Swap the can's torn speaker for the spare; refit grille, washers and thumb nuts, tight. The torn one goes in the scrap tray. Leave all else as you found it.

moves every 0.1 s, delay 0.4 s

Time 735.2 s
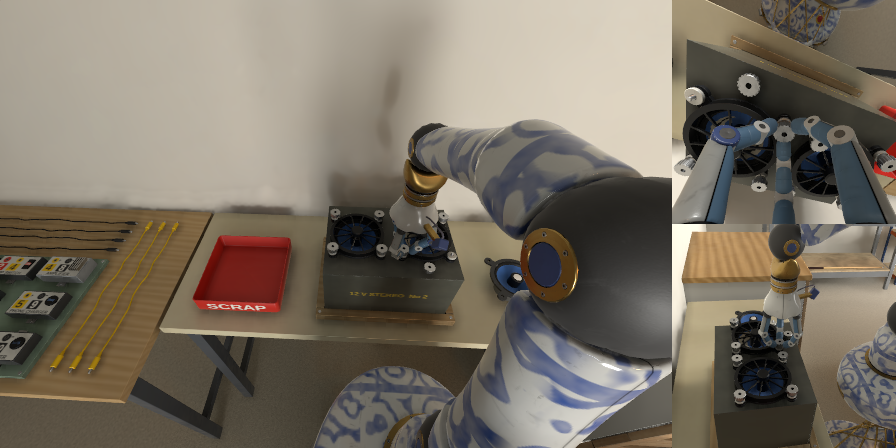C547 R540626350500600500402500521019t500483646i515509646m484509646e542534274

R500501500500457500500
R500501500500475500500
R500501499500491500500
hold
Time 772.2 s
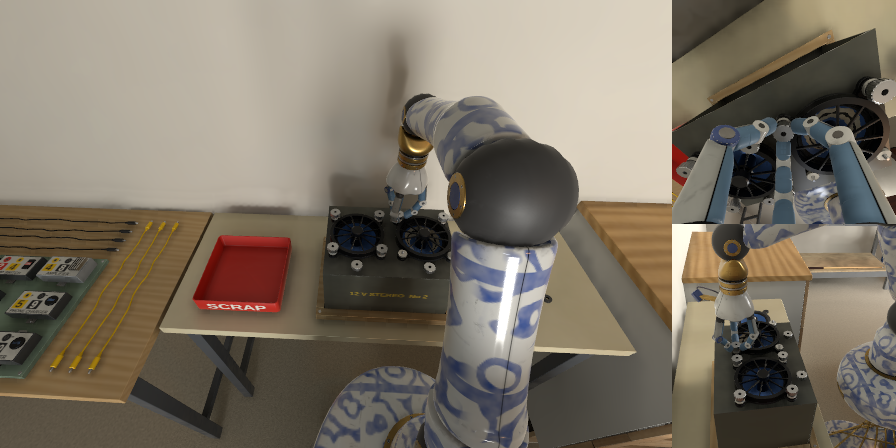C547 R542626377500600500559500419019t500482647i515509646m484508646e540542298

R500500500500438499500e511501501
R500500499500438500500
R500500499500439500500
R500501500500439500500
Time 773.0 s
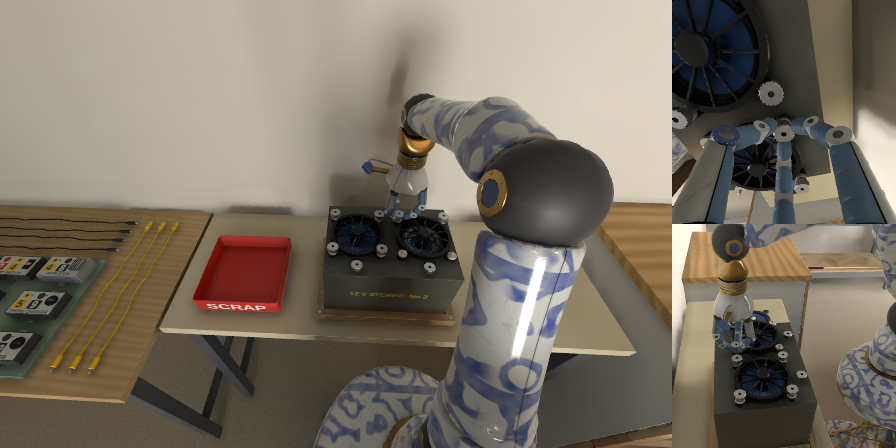C547 R542626377500600500567500575019t500482647i515509646m485509646e547543298

R501501500500439500500i487490493
R501501500500438500500
R500501500500438500500e513503501
R500501500500439500500
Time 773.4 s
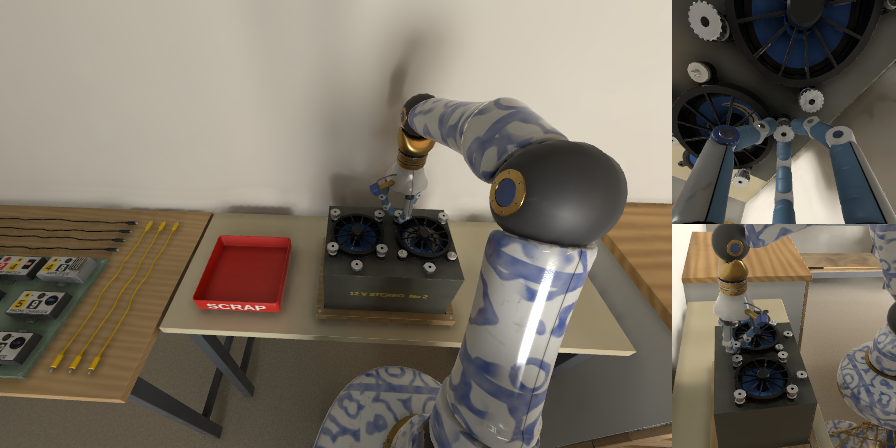C547 R542626377500600500483500598019t500483647i515509646m485509646e550543299

R500501500500439500500
R500501500500438500500
R500501500500438500500
R500501500501440500500
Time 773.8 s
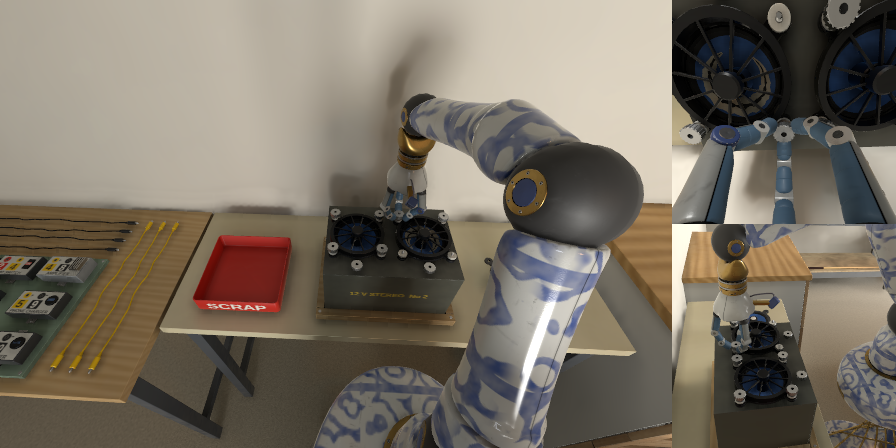C547 R542626377500600500418500557019t500483647i515509647m485509646e555544299

R500501500500447500500
R500501500500457500500
R500501500500475500500e509504502
hold
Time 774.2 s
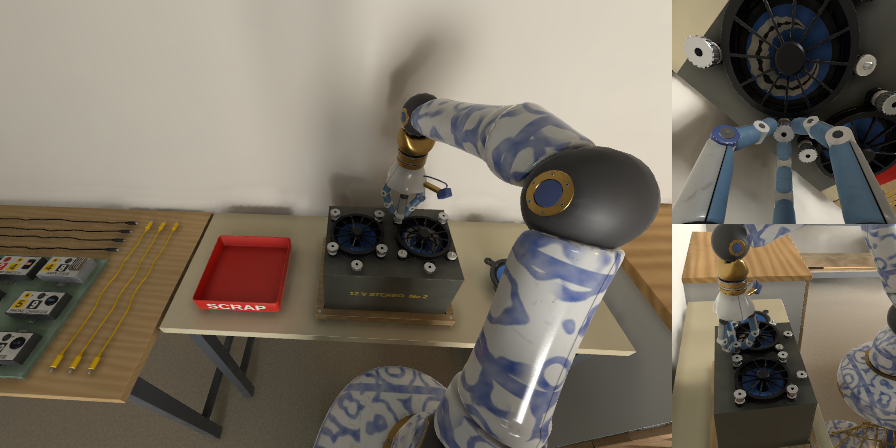C547 R542626377500600500408500461019t500483647i515509647m485509646e560546300

hold
Ri487489492
Rt500508497i490492495m511495495
Rt500503499i497497499m504498499
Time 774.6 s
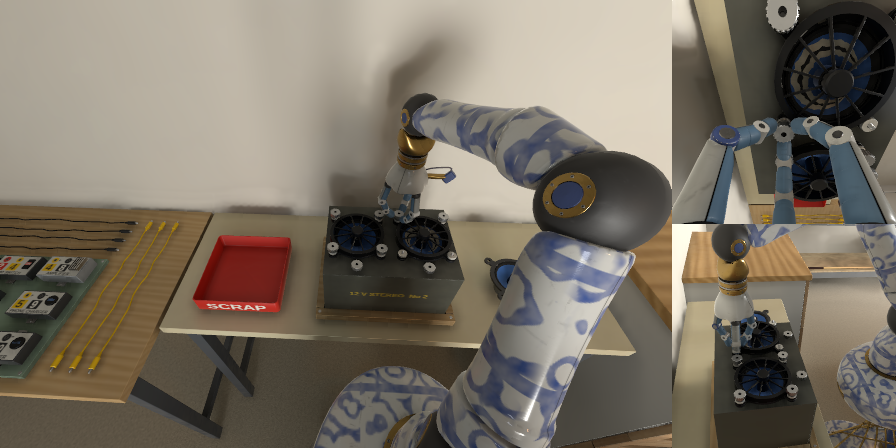C547 R542626377500600500447500415019t500482647i515509647m485509646e564547301

R500500500500503500500t500499500i500501500m499500500
R500499500500510500500t500499500i501501500m499501500
R500499500500521500500t500498500i502501500m499501500
R500500500500538500500t500498499m498501499
R500500500500553500500t500497499i503502499m497501499
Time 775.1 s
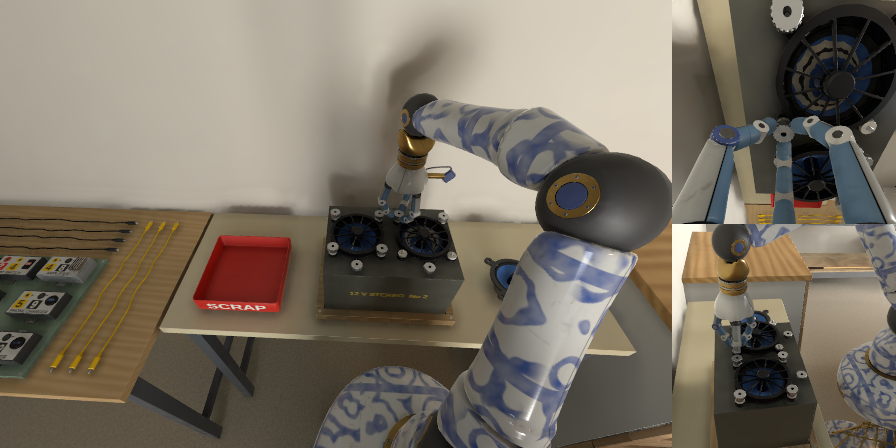C547 R542626377500600500448500415020t500482647i515509647m484509647e564547301

R500499500500560500500
R500499500500562500500m498501500
R500500500500562501500
R500500500500562501500
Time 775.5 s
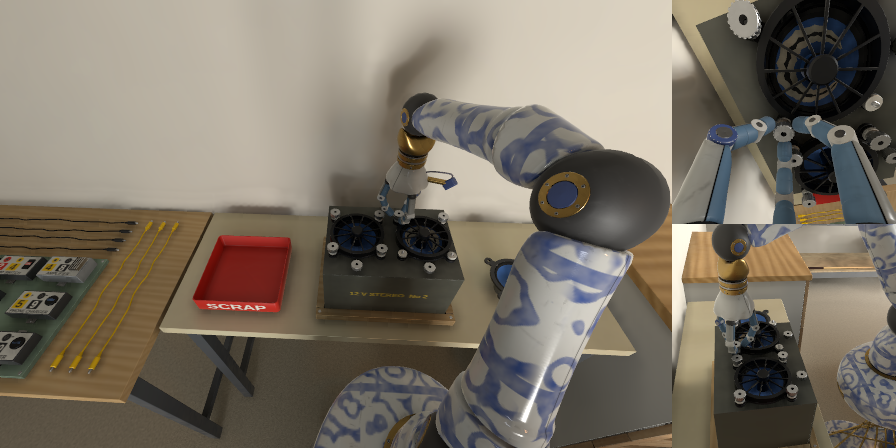C547 R542625377500600500424500435024t500480647i517510647m483511647e562546300

R500499500500561500500
R500499500499561500500
R500500500500561500500
R500500500500561500500
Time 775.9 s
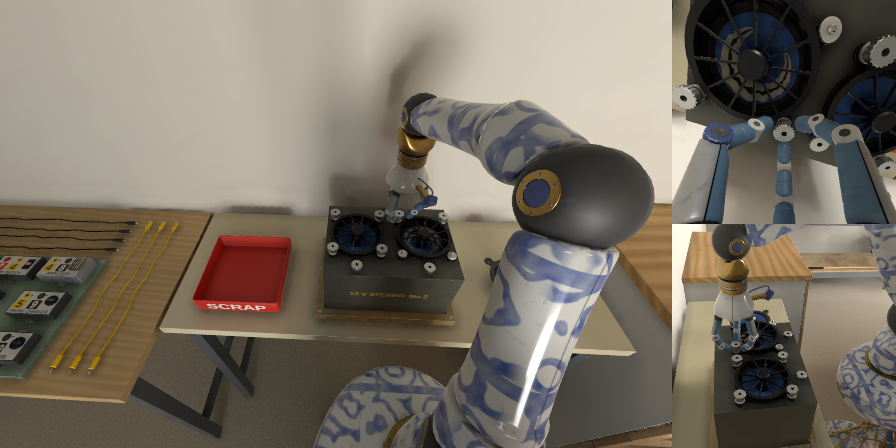C547 R542625377500600500404500529030t500477646i520512646m480512646e556544299

R500499499500561500500
R501499500500562500500
R500500500500562501500
R500500500500562501500e496499500
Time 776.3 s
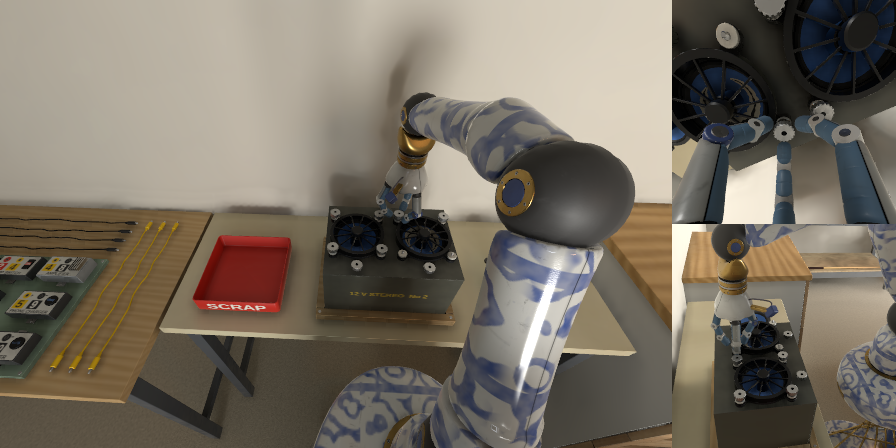C547 R542625377500600500452500588030t500477646i520512646m480512646e551543299

R500500500500561500500
R501500500500561500500
R500500500500561500500
R500500500500561500500
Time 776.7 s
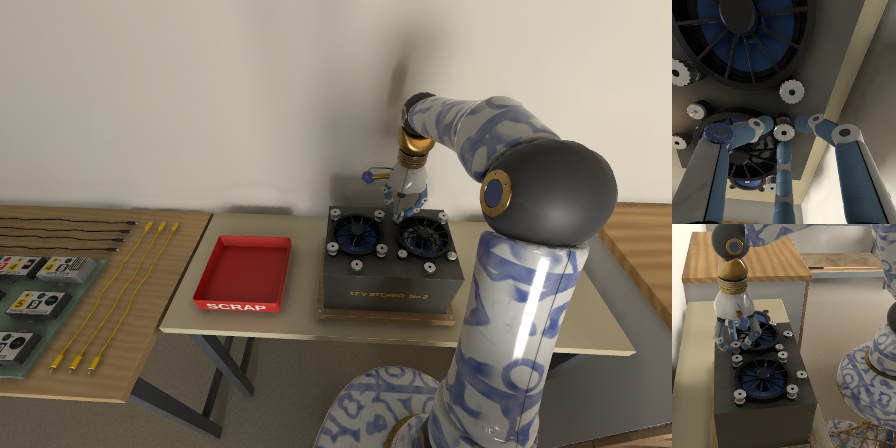C547 R542625377500600500549500587030t500477646i520512646m480512646e547543298

R500499500500561500500
R500499500500562500500
R500500499500562500500
R500500500500560500500
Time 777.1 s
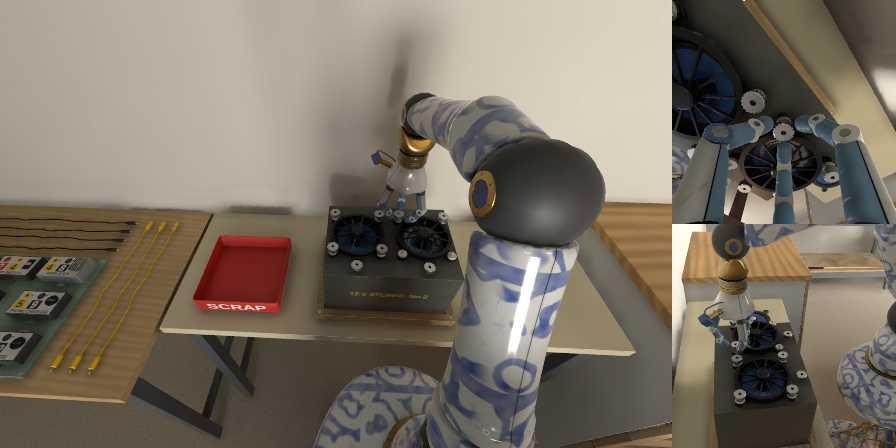C547 R542625377500600500599500516030t500477646i520512646m480512646e545542298

R500499500500552500500
R500500500500543500500
R500500500500525500500
R500500500500509500500
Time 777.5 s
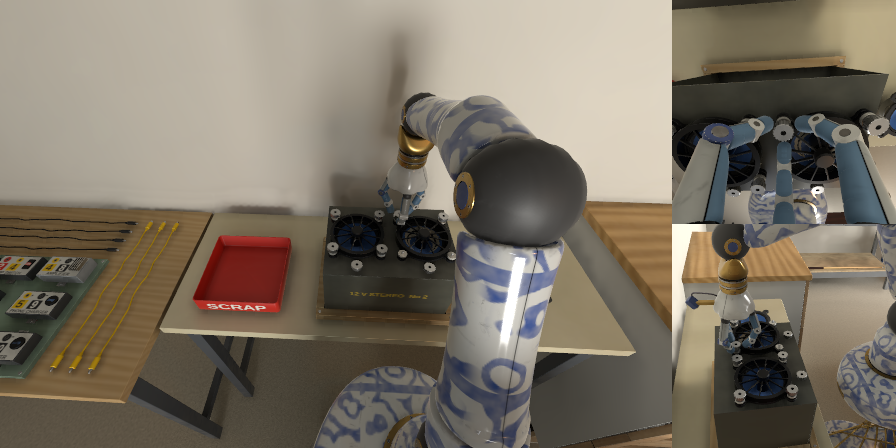C547 R542625377500600500574500433030t500477646i520512646m480512646e541542298

hold
hold
Rt500502500i498499500m501499500
R500501500500499500500t500504500i496498500m503498500
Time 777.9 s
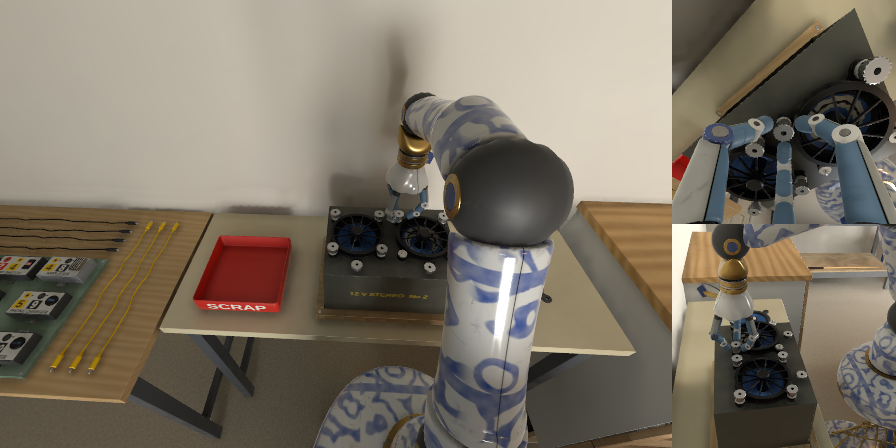C547 R542625377500600500532500405030t500477646i520512646m480512646e539542298

hold
R500501500500499500500t500504500i496498500m503498500
R500501500500499500500t500499500i496497500m503498500
R500501499500497500500i501500500m501499500
R500500500500490500500t500504498i495497497m504498498
R500500500500481500500t500509497i491495495m509495496
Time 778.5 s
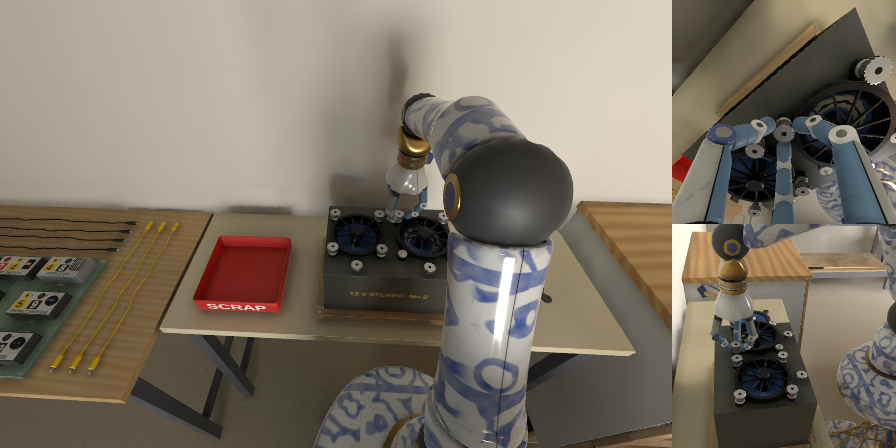C547 R542626377500600500532500405024t500480646i517510646m482510646e539542298

R500500500500464500500t500512495i486492492m512493493
R500500500500448500500t500510496m512494494
R500499500500440500500i489491494
R500499500500439500500
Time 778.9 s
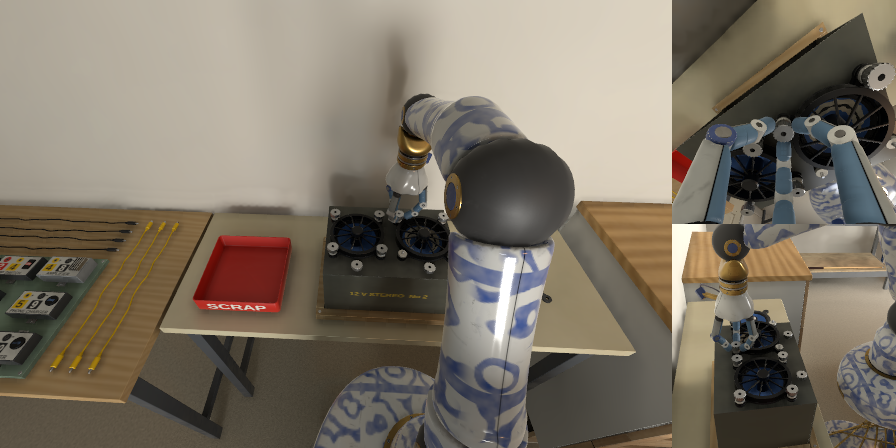C547 R542626377500600500542500409022t500481646i516510646m484509646e539542298

R500500500500438500500e511500499
R500500500500438500500m512495494
R500500500500438500500
R500500500500439500500
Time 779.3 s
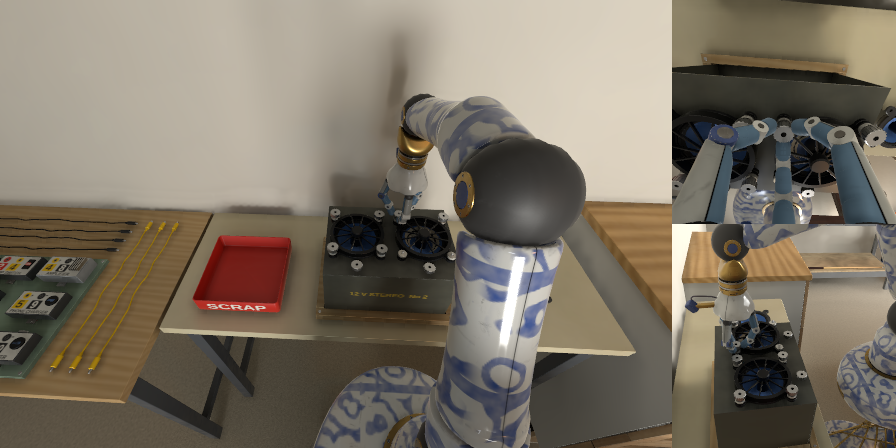C547 R542626377500600500592500462019t500482646i514510646m484508646e541542298

R500500499500439500500
R500500499500438500500
R500500500500438500500
R500500500500439500500
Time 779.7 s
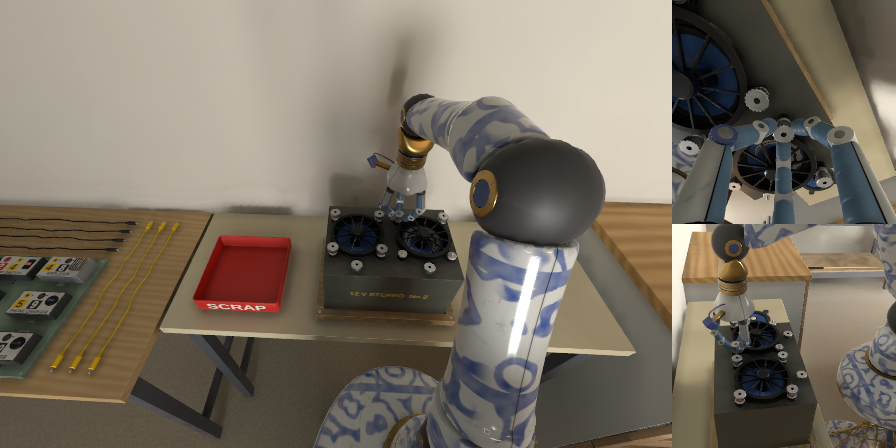C547 R542626377500600500587500549019t500482646i515510646m484508646e545543299

R500500500500439500500
R500500500500438500500i489490494e512502501
R500500500500438500500
R501500500500439500500
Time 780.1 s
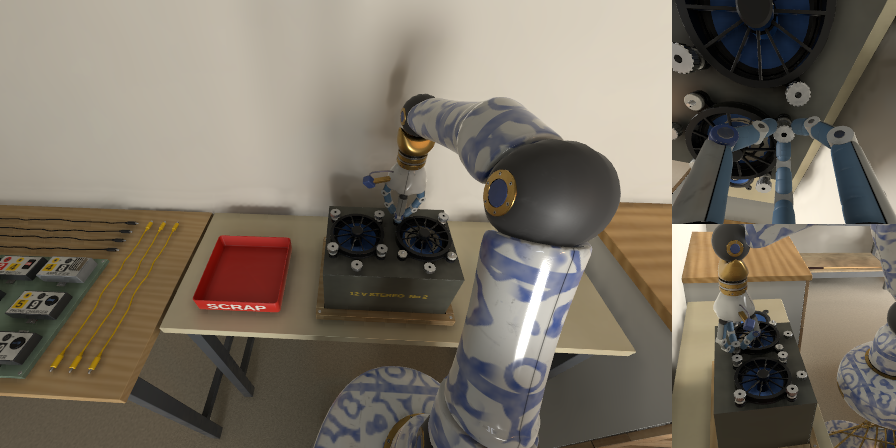C547 R542626377500600500516500599019t500482646i515510646m484509646e548543299

R500500500500439500500
R500501500500438500500
R500501500500438500500
R500501500500439500500
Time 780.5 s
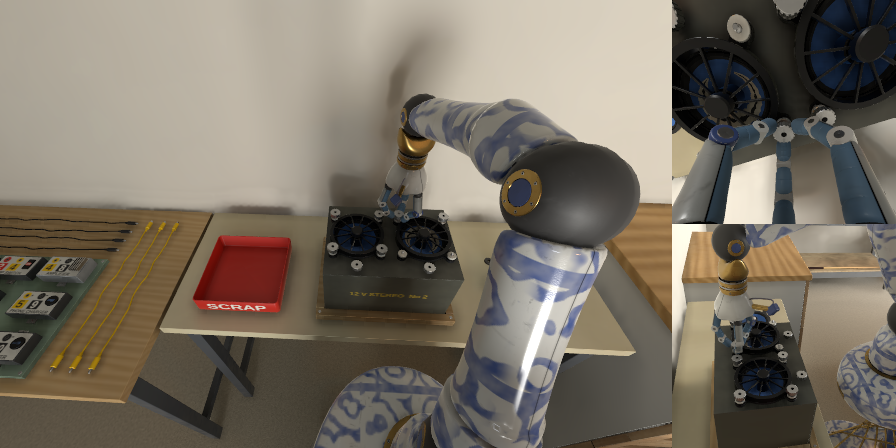C547 R542626377500600500433500574019t500482646i515509646m485509646e553544299

R500501500500439500500e515505502
R500501500501439500500
R500501500501447500500
R500501500500457500500
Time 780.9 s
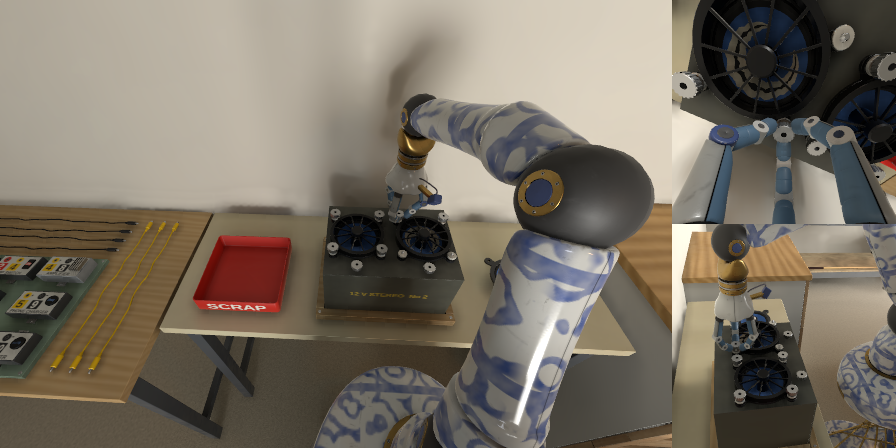C547 R542626377500600500400500505019t500482646i515509646m485509646e557545300

R500501500500475500500
R500501500500491500500
hold
hold
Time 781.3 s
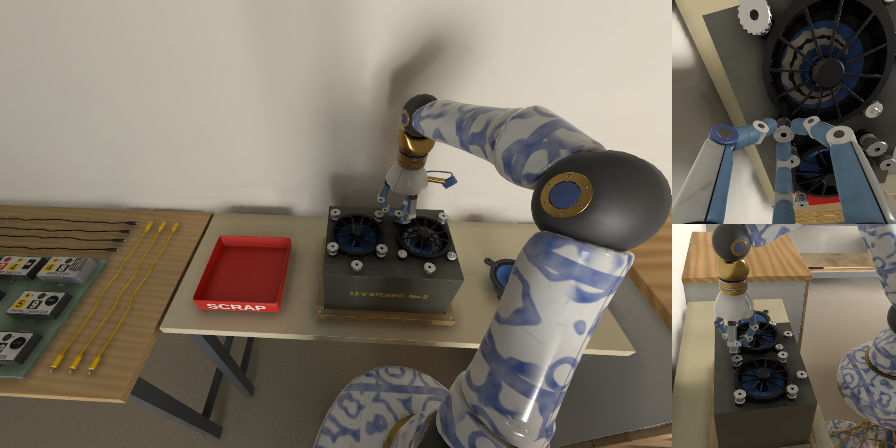C547 R542626377500600500436500423019t500482646i515509646m485509645e562546300

R500500500t500505498i495495497m506498497
R500499500500503500500t500499500i499500500m501500500
R500499500500510500500i501500500m499500500
R500499500500521500500t500498500i501501500m499501500
R500499500500538500500t500498500i502501500m498501500
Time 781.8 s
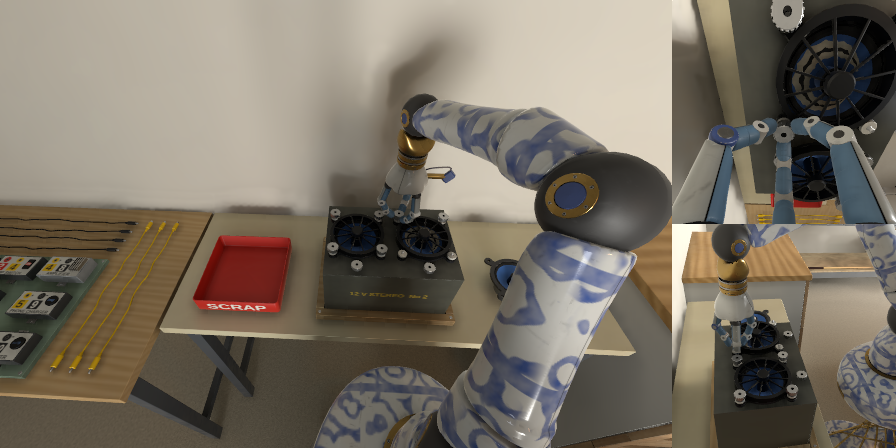C547 R542626377500600500448500415019t500482646i515509646m485509645e564547301

R500499500500553500500
R500499500500560500500
R500500500500561500500t500499500i502501500
R500500500500561500500t500499500m499501500
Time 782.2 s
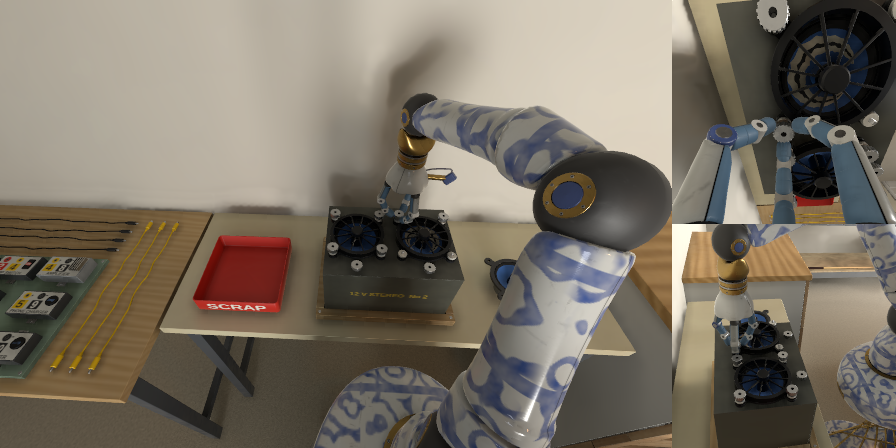C547 R542626377500600500436500423023t500480646i517510647m483510646e563547300

R500500500500562500500t500499500
R500499500500562501500
R500499500500561501500i501500500
R501500499500561500500t500499500e494499500
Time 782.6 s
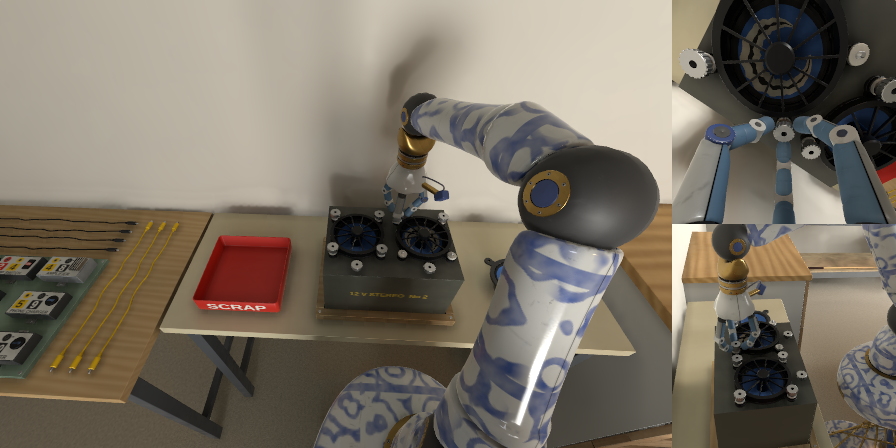C547 R542625377500600500400500495026t500479646i518511647m482510646e557545299

R500500500499561500500
R500499500500562500500
R500499500500562500500
R500500499500561500500
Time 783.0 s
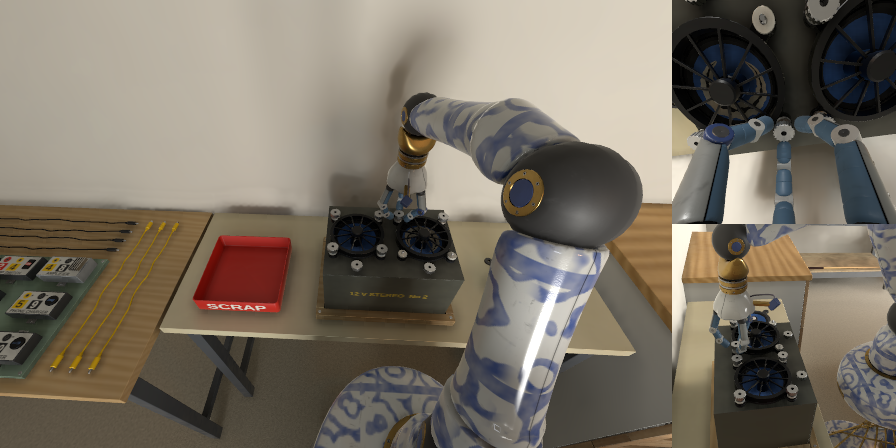C547 R542625377500600500434500575028t500478646i519512647m481511646e552543299

R500500500500561501500
R500500500500562501500
R500500500500562500500
R500500500500561500500
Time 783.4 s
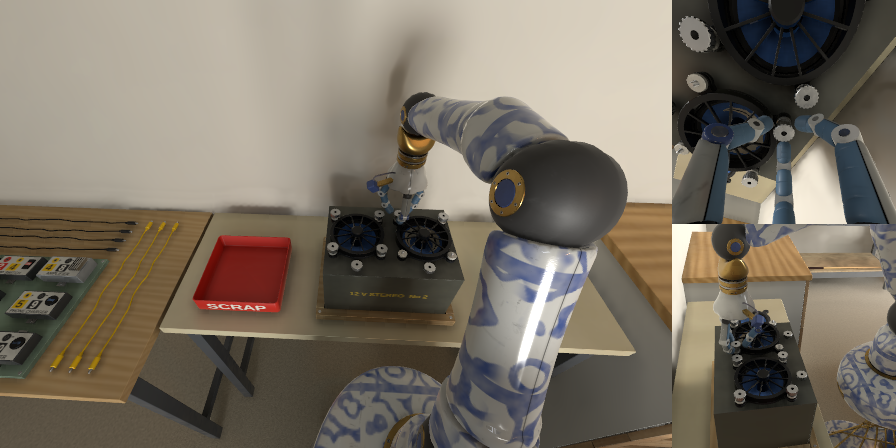C547 R542625377500600500506500600029t500477646i520511647m481511646e549543298

R500499500500561500500
R500499500500561500500
R500500500500561500500
R500500500500561500500
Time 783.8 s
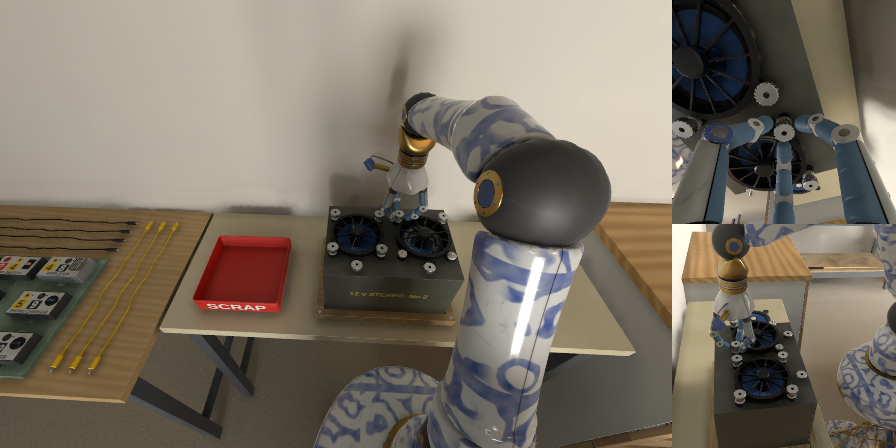C547 R542625377500600500588500548029t500477646i520511647m481511646e545542298

R500500500500560500500
R500499500500553500500
R500500500500543500500
R500500500500525500500
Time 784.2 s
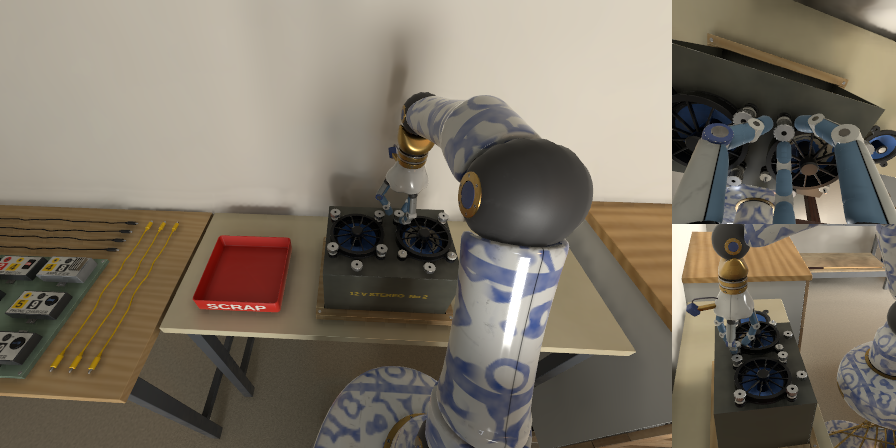C547 R542625377500600500592500462029t500477646i520511647m481511646e542542298

R500500500500509500500
hold
hold
Rt500504500i496498500m503498500
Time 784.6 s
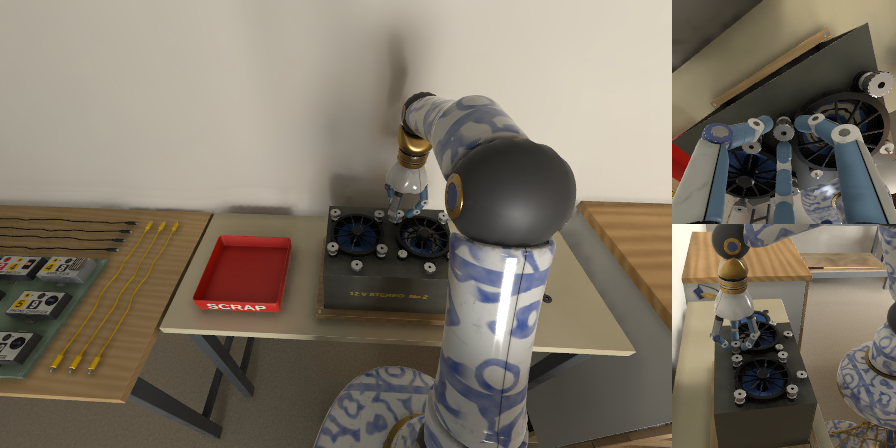C547 R542625377500600500540500408029t500477646i520511647m481511646e539542298

R500501499
R500501499500499500500t500504500i496498500
R500501500i496497500m503498500
R500500500500499500500t500499500i495497500m504498500
R500500500500497500500t500502499i497498498m502499499
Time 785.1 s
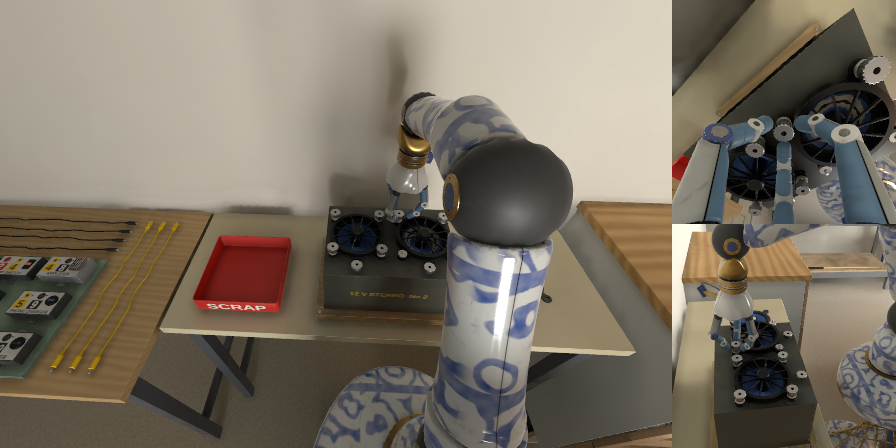C547 R542625377500600500532500405028t500478646i519511647m481511646e539542298

R500500500500490500500t500507497i492495495m507496496
R500501501500481500500t500510496i489493493m511494494
R500500500500464500500t500508497i491494495m508495496e508500501
R500500500500448500500m509496496
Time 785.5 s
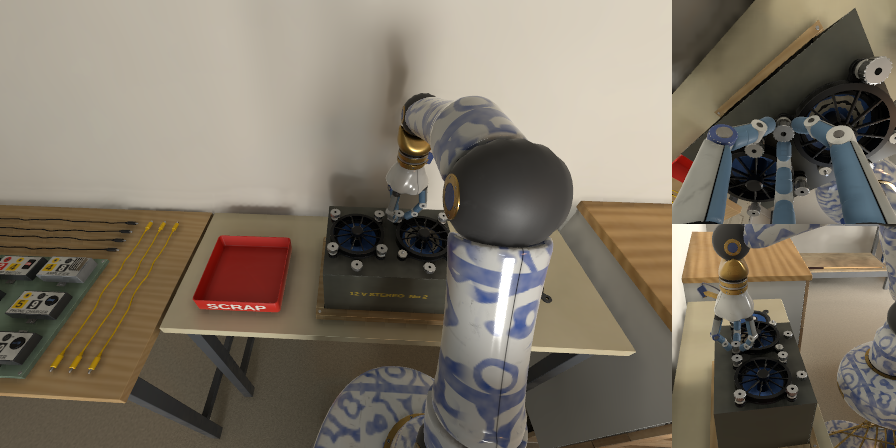C547 R542625377500600500533500406022t500480647i516509647m484509647e539542298

R500500500500440500500i491493495
R500500500500439500500t500508497i490492495m511495495
R500500500500439500500t500509496i489491494m513494494
R500500499500438500500i488491493
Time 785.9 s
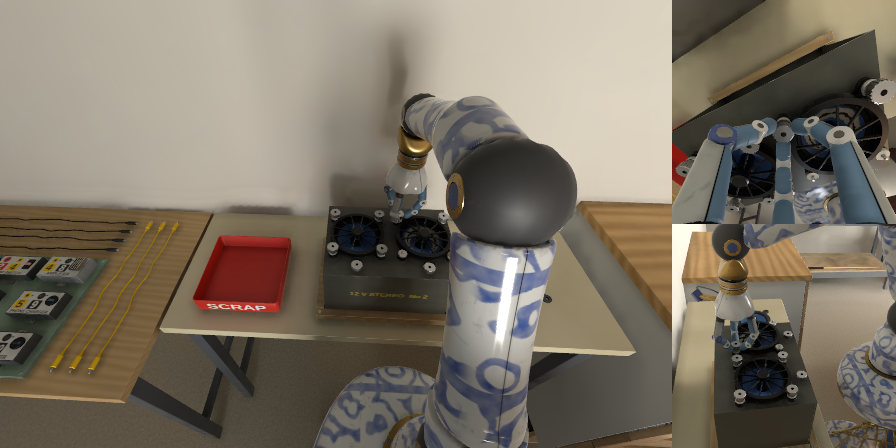C547 R542626377500600500560500420020t500482646i515509646m484508646e540542298

R500500499500438500500
R500500499500439500500t500509496
R500500499500439500500
R500500499500438500500
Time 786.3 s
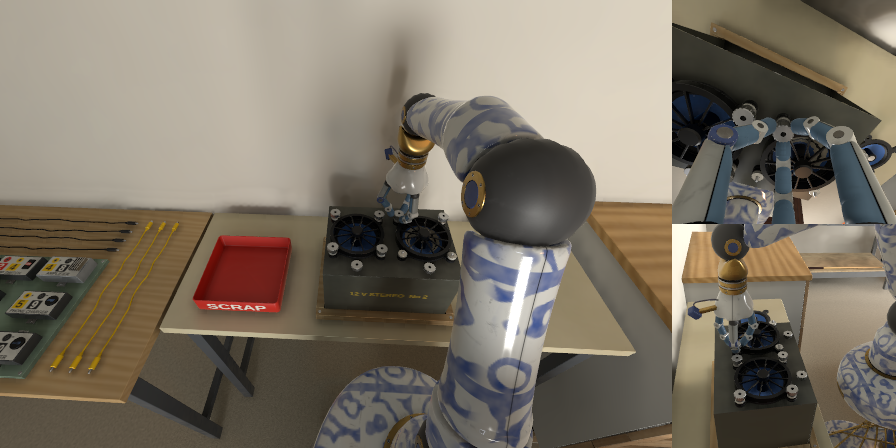C547 R542626377500600500600500495019t500482646i515509646m484508646e543542298

R500500499500438500500e512502501
R500500499500439500500
R500500499500439500500
R500501499500438500500
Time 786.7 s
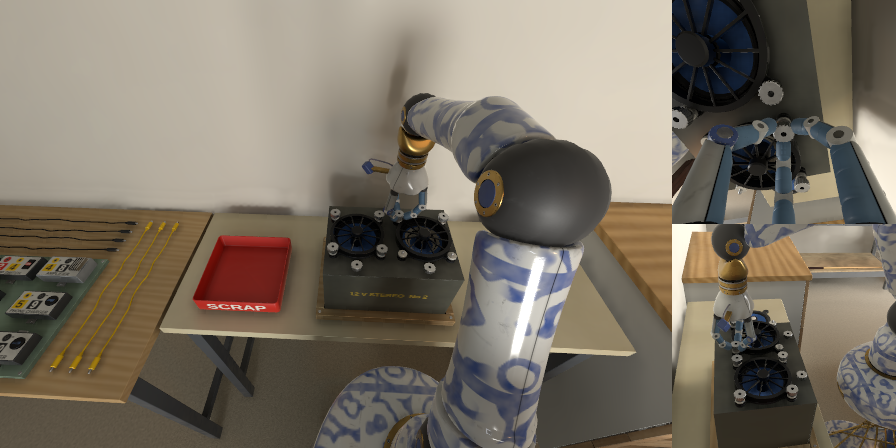C547 R542626377500600500567500575019t500482646i515509646m485508646e546542298

R500501500500438500500
R500500500500438500500
R500501500500439499500i489490493m513495493
R500501500500439499500
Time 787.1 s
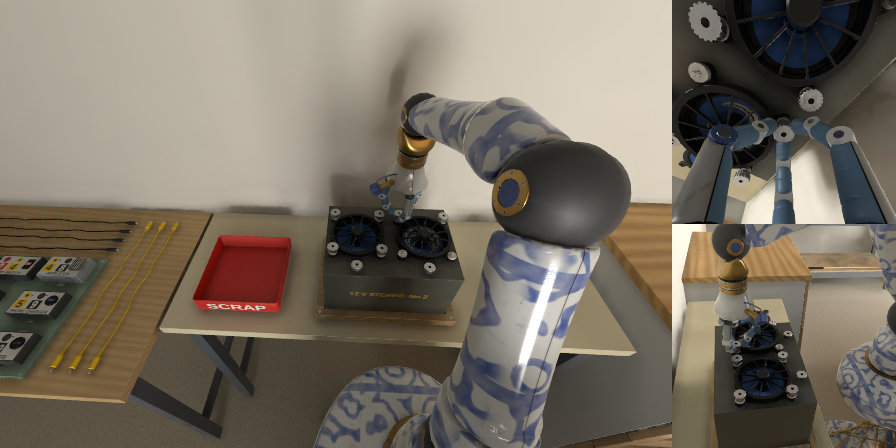C547 R542625377500600500483500599019t500482646i515509646m484508646e551543298

R501501500500439500500
R501501500500438500500e515504502
R500501500500439500500
R500501500500440500500
